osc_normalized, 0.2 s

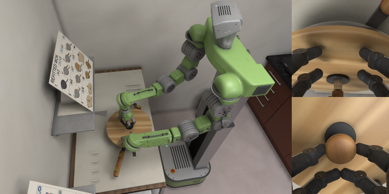R 521 7 171, 0 0 -100, -62 78 0, 35, tips 19 -25 146, 18 26 146, -18 7 141, -18 -7 141. L 506 109 135, 1 -52 -86, 100 3 0, 50, tips 18 33 146, 18 -33 146, -18 -33 147, -18 33 147. Base. Camera 539 723 1327, -12 -62 -78, -99 16 2

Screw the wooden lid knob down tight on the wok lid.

[0.010, -0.041, -0.001, -0.001, 0.002, -0.652, 0.68, 0.000, 0.000, 0.000, 0.000, 0.000, 0.000, 0.000, 0.000, 0.000, 0.000, 0.000, 0.000, 0.000, 0.000, 0.000, 0.000, 0.000, 0.000, 0.17, 0.000, 0.000, 0.000, 0.000, 0.000, 0.000, 0.000, 0.000, 0.000, 0.000, 0.000, 0.000, 0.000, 0.000, 0.000]
